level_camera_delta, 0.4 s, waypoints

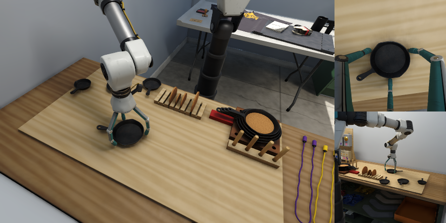R -123 561 406, 0 100 0, 42 0 -91, 128, tips 0 -71 200, 60 35 199, -61 35 199. Base. Camera 596, 4 73 68, 100 -6 0

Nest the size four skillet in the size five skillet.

R501496500500500500475t500519500i477487500m523487500
